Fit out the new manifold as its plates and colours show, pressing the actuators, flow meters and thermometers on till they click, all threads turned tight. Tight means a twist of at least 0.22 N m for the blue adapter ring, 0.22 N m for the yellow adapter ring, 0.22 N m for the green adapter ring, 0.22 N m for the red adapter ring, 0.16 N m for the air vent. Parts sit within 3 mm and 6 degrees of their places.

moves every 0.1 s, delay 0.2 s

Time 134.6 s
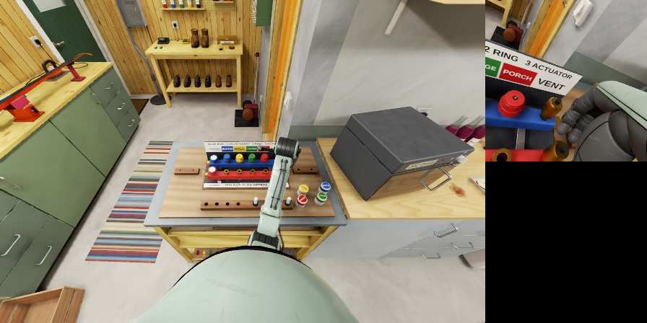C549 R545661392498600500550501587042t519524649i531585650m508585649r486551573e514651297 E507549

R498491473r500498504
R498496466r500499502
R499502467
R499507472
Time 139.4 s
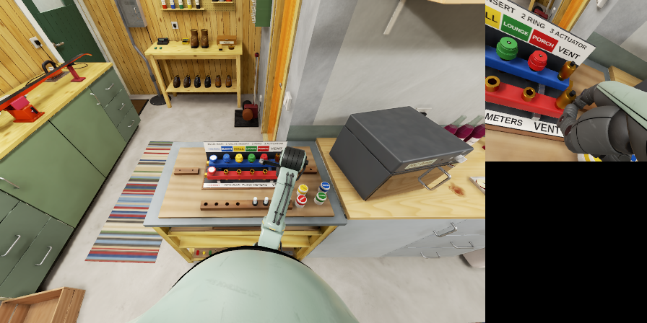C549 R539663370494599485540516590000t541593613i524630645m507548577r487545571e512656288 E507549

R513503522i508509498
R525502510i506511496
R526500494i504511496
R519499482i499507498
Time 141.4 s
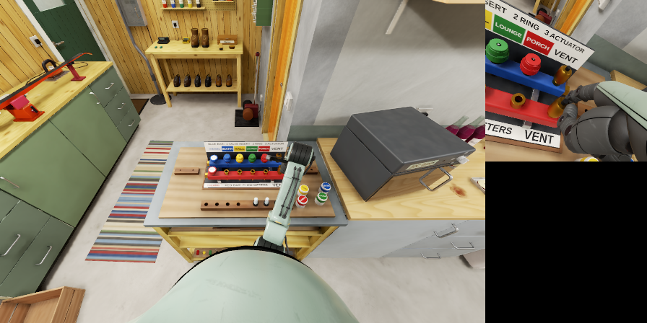C549 R546665371494599484536517592000t541593613i539642640m507548577r487545571e516655287 E507549

R496500498i499497502
R499501502499500500500i499501500
hold
hold
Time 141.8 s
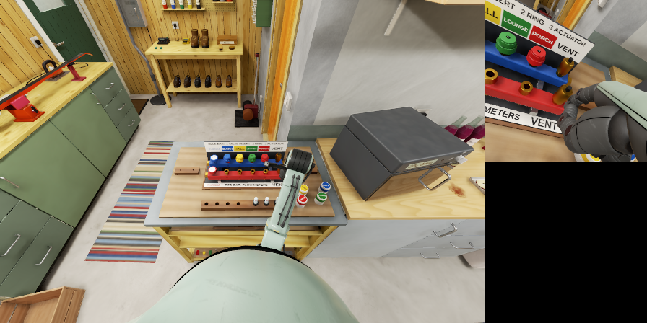C549 R545664367494599484536517592000t541593613i537630646m507548577r487545571e515657285 E507549

hold
R500500499
R501500500
hold
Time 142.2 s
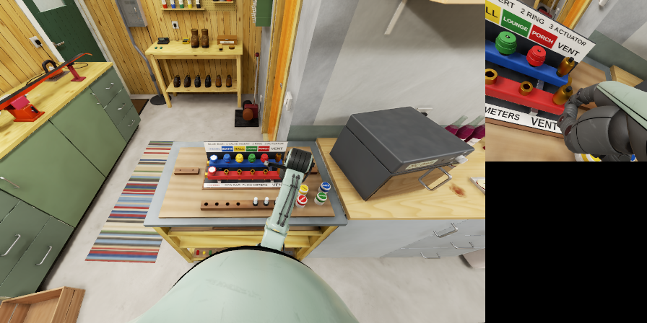C549 R544664367494598484536517592000t541593613i537632645m507548577r487545571e515656286 E507549

hold
hold
hold
R488500504
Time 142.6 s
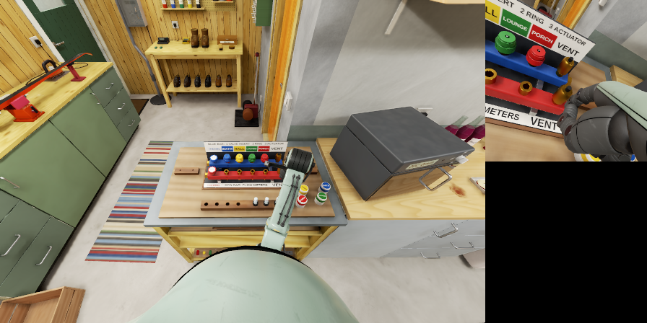C549 R545664367494598484536518591000t541593613i537632645m507548577r487545571e515656285 E507549

R478500510
R481500515
R489500520i502503499
R501500522
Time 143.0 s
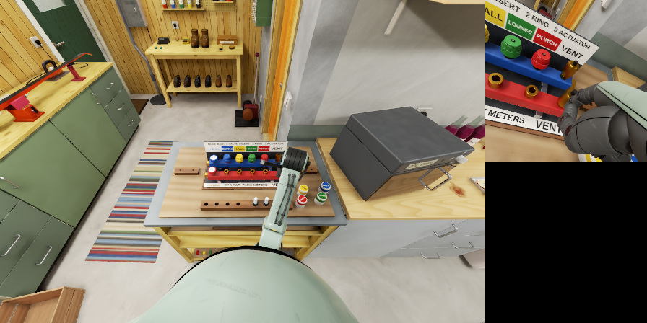C549 R539664369494598483536518591000t541593613i535628647m507548577r487545571e512656287 E507549

R512500520
R521500510i499507497
R526500499i498507497
R525500488i497504499
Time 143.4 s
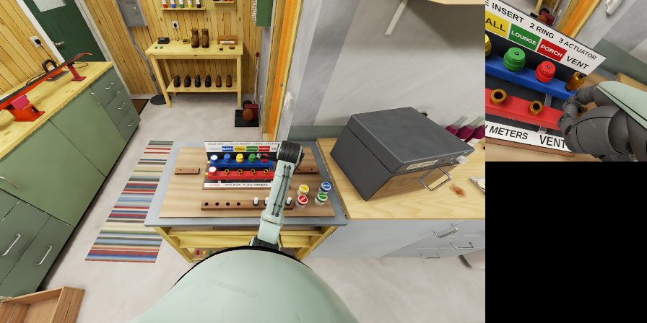C549 R540664377494598483535518592000t541593613i541629646m507548577r487545571e515653292 E507549

R519499481i496500500
R503500476i497498501
R488500476i498496501
R487500485i500496502
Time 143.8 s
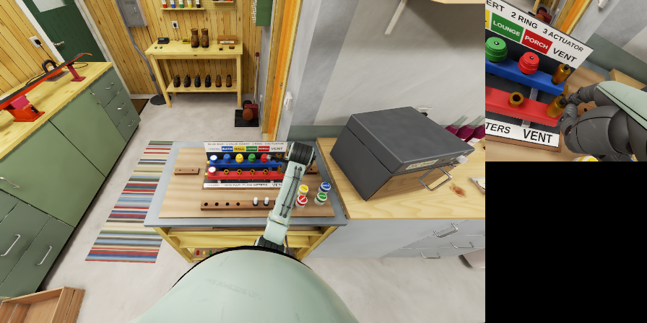C549 R548664372493598484536517592000t541593613i537636643m507548577r487545571e516655288 E507549

hold
hold
R501501501
hold
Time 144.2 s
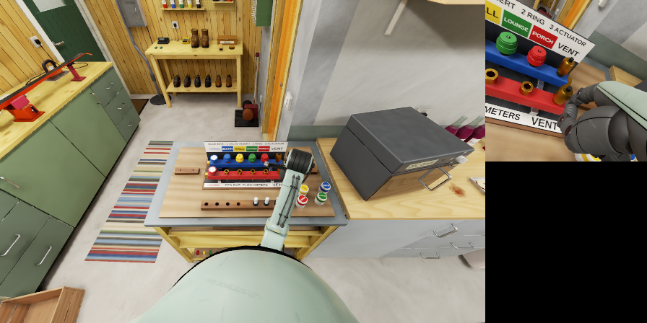C549 R545664367494599484536517592000t541593613i537632645m507548577r487545571e515657285 E507549

hold
R486499499
R475500502
R475501512
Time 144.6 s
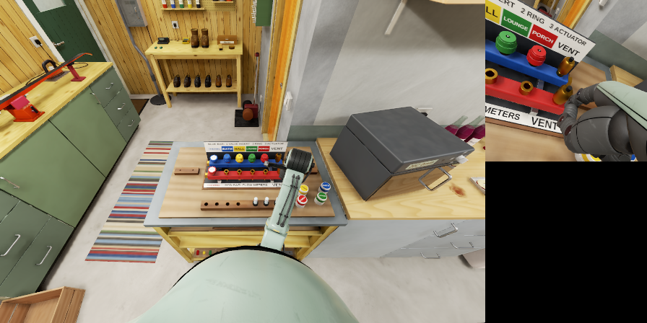C549 R544664367494598484536517591000t541593613i537632645m507548577r487545571e514657285 E507549

R482500524
R491499536
R497498543
R503498545
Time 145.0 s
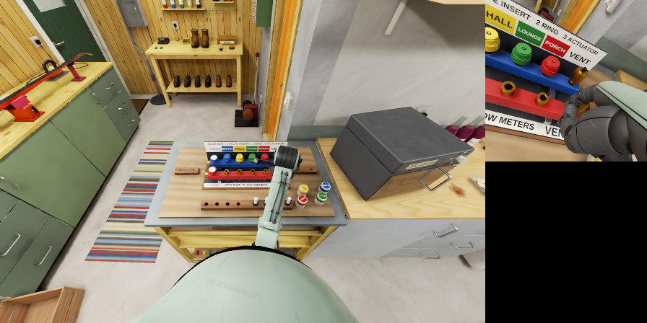C549 R535664374494598483536518591000t541593613i537632645m507548577r487545571e512654291 E507549

R507497544
R511498534
R516499523
R521500512
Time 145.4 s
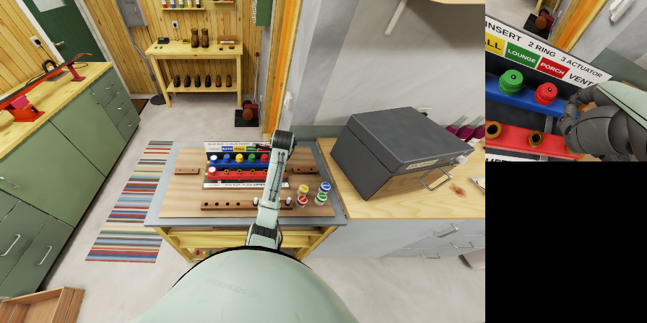C549 R536664393494598482536519591000t541593613i537632645m507548577r487545571e514646304 E507549

R524500502
R522500490
R516500481i496498501
R504500476i496495502
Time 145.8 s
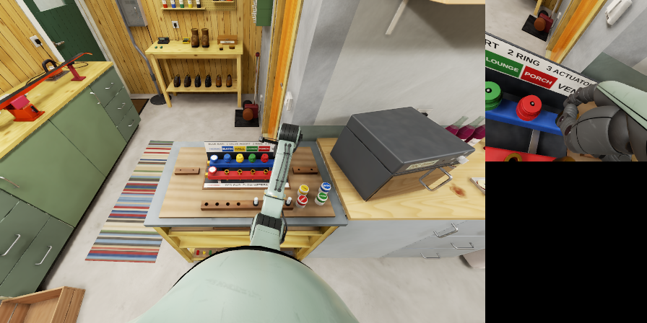C549 R544664397494598483535518592000t541593613i540635644m507548577r487545571e518644305 E507549

R492500477i497494503
R482500486i499492503
R476501497i501493502
R478501509i504495501
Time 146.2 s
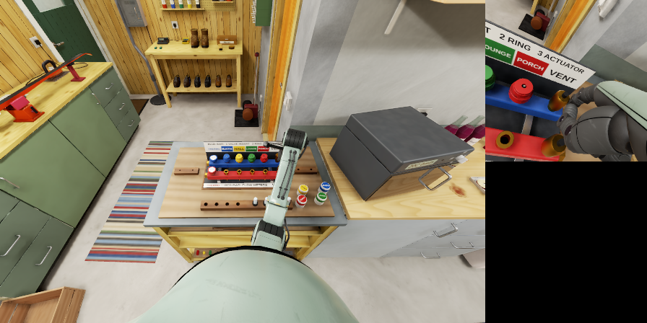C549 R544664389494599484537517591000t541593613i533634645m507548577r487545571e516649300 E507549

R485501518i505500500
R499500521i503503499
R510500519i503506498
R520500510i501505498
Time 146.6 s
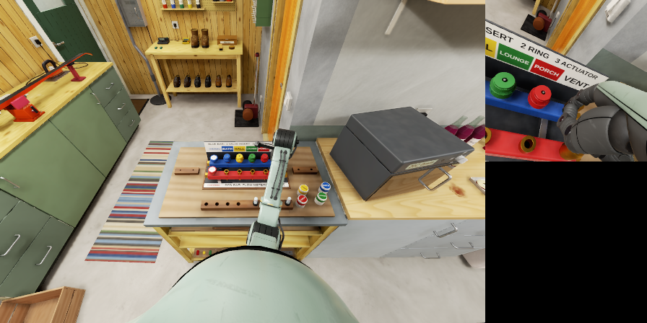C549 R537664394494598484536517591000t541593613i536627647m507548577r487545571e515647304 E507549

R525500501i499505498
R522500489i498503499
R515500480i497500501
R503500476i496499501
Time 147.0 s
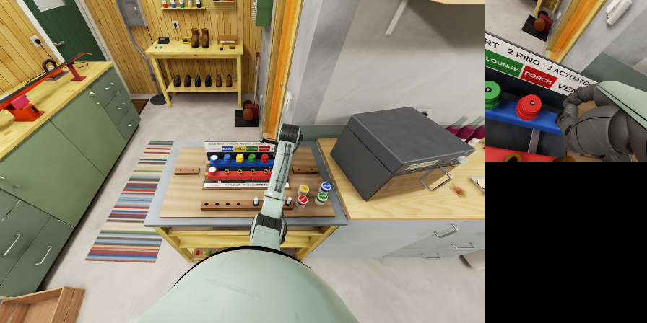C549 R544664397494598483535518592000t541593613i541635643m507548577r487545571e518645305 E507549

R491500477i496495502
R481500486i498494503
R475501498i501493503
R477501510i504493503
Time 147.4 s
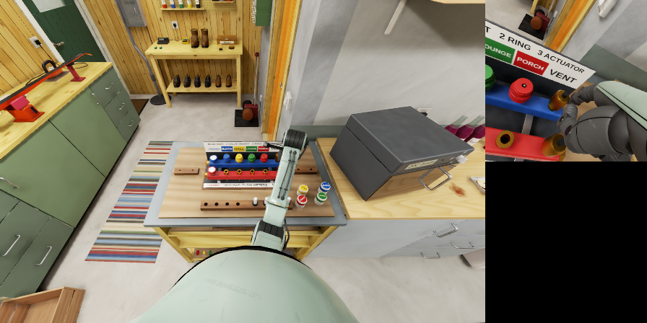C549 R544664389494599484537517591000t541593613i534638642m507548577r487545571e516649300 E507549

R482502519i509495502
R496503524i507501500
R510501522i505502499
R521500510i502503499
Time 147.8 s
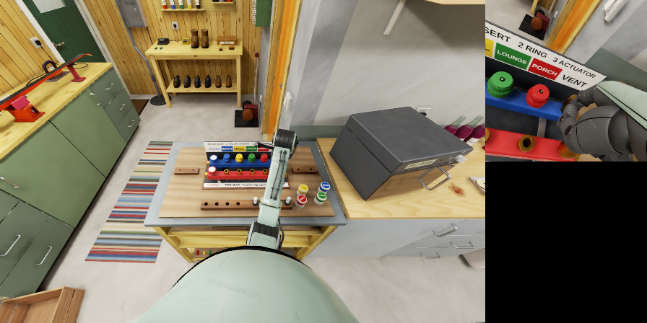C549 R537664394494599484537517591000t541593613i535624648m507548577r487545571e515647305 E507549

R525499498i500505499
R522499487i500506498
R515500478i497501500
R503500472i496495502
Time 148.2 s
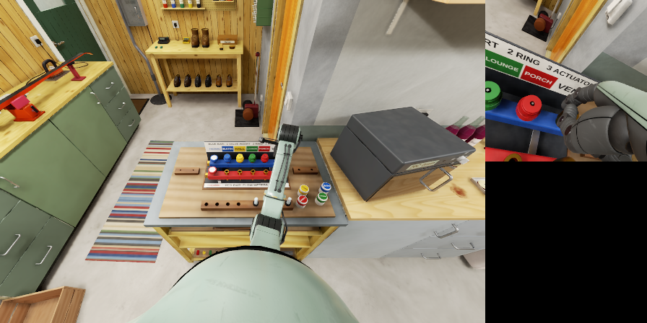C549 R544664397494598483535518592000t541593613i543635644m507548577r487545571e518645305 E507549

R494500471i495493503
R492500481i497491503
R494500494i498495502
Ri500498501
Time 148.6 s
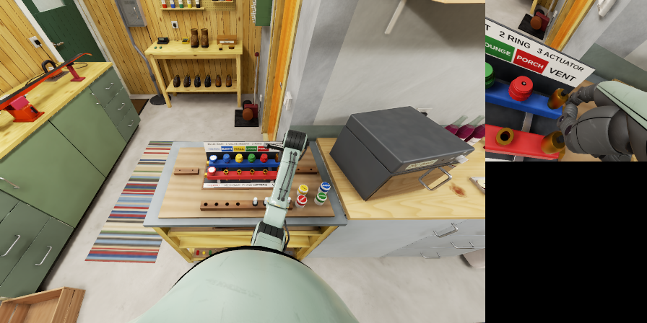C549 R545664387494599484537517591000t541593613i538634644m507548577r487545571e517649299 E507549

hold
hold
hold
R489500504
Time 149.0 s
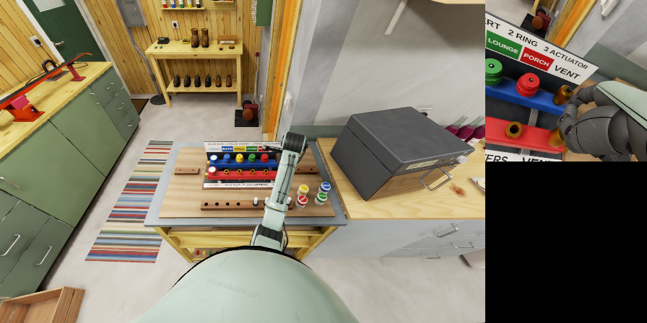C549 R544664387494598484536518591000t541593613i537631645m507548577r487545571e517649299 E507549

R480501510
R482501516
R489500520i501503499
R502500521i502506498
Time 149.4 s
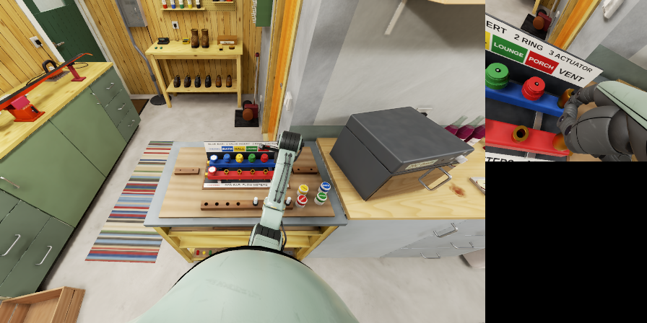C549 R539664389494598483536518591000t541593613i536628647m507548577r487545571e514649301 E507549

R513500519
R521500510i499508497
R525500498i498509497
R520499486
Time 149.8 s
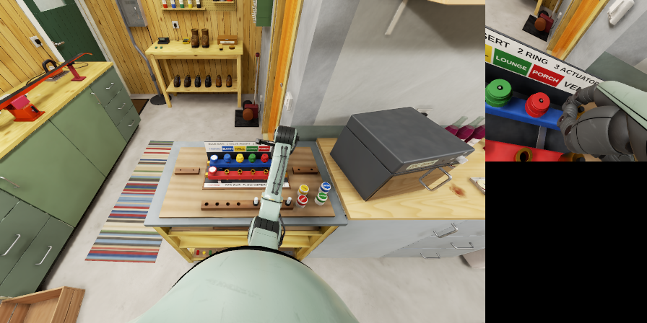C549 R540664397494598483535518592000t541593613i541629646m507548577r487545571e517645306 E507549

R511499479i495500500
R498500478
R487501481i497496502
R479501493i500496502
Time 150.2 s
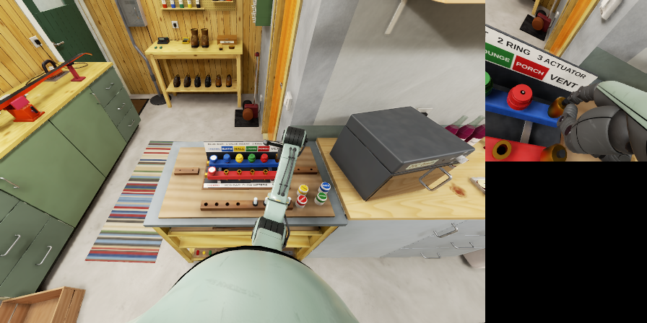C549 R546664392494598484536517592000t541593613i536640641m507548577r487545571e517647302 E507549

R475500504i501494503
R475501513i507493503
R476501516i514492504
R484502502i519494503
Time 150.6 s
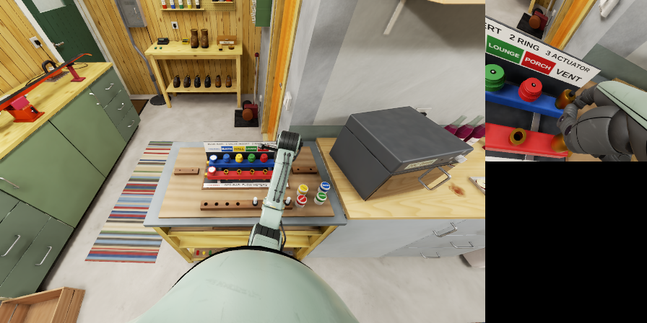C549 R539664390494599484540517590000t541593613i522636643m507548577r487545571e513649302 E507549

R494502487i524497502
R507501487i525495502
R518501493i519494501
R520500497i500502499
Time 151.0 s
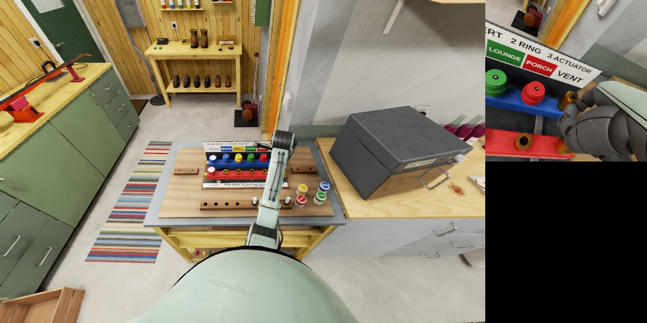C549 R538665388493599484541517590000t541593613i535630646m507548577r487545571e513650299 E507549

R512500498i495504499
R505500499i494504499
hold
hold
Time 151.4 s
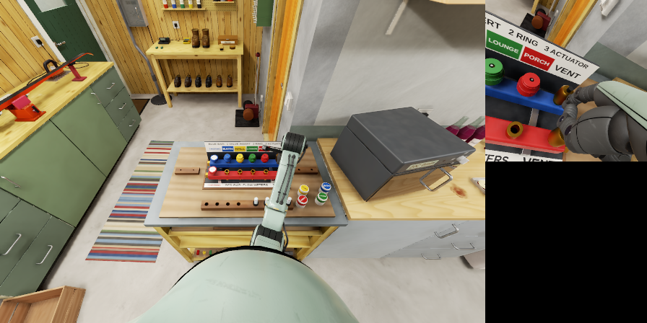C549 R544665387493598484537518591000t541593613i539631645m507548577r487545571e516649299 E507549

R499500500
hold
R500501501
hold
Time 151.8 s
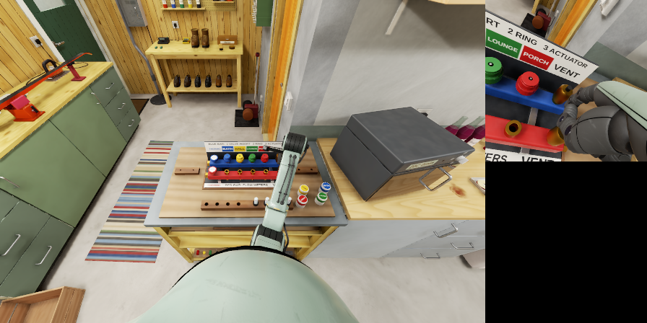C549 R545665387494598484536518592000t541593613i537632645m507548577r487545571e517649299 E507549

hold
hold
R499500500
R494500502
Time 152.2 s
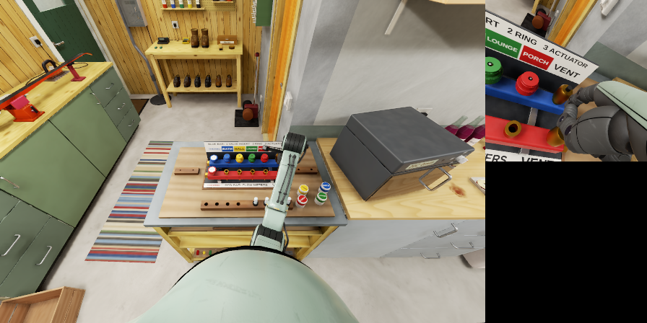C549 R545665387494598484536518592000t541593613i537632645m507548577r487545571e517649299 E507549

R483500506
R479499511
R483499516
R493500520
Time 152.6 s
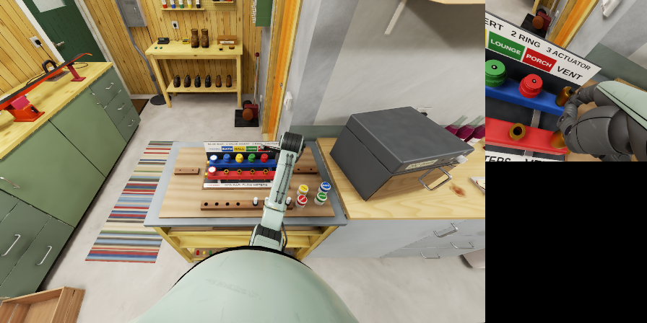C549 R540665389494598483537518591000t541593613i536629646m507548577r487545571e514649300 E507549

R504500521
R513500516i500505498
R520499508i499505499
R524500499i498504499
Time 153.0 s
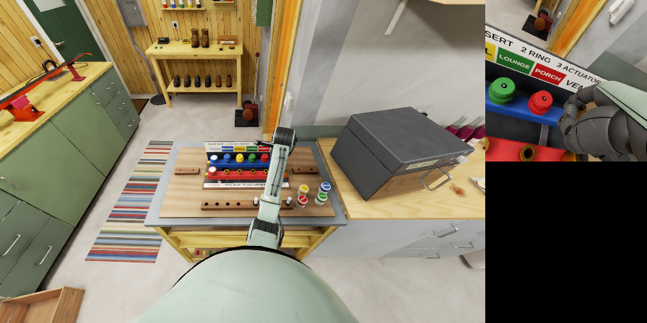C549 R538665396494598483536518592000t541593613i539629646m507548577r487545571e516645305 E507549

R525500493i497501500
R519500486i497499501
R509499480i499497501
R497500479i500497501
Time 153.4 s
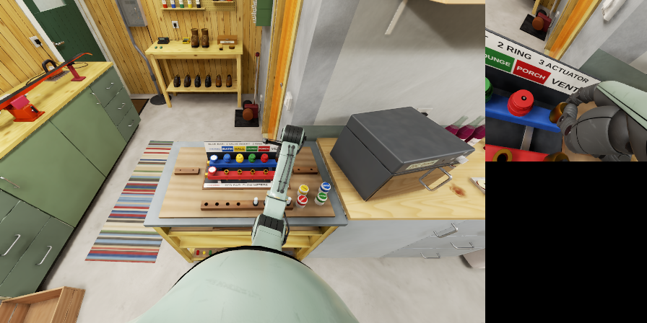C549 R547665396494598483536518592000t541593613i537635644m507548577r487545571e519645304 E507549

R486500481
R486500488
R493500495i500499500
hold
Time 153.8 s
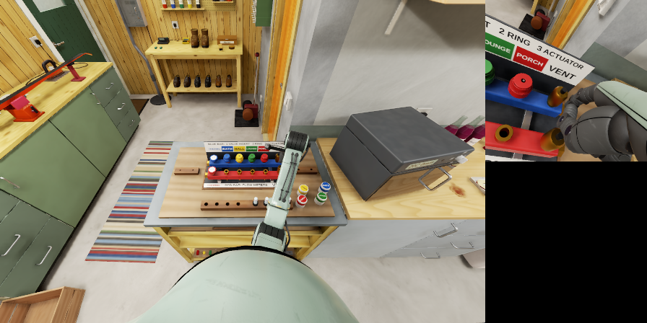C549 R545665387494599484536517592000t541593613i537632645m507548577r487545571e517649299 E507549

hold
hold
hold
R489502497
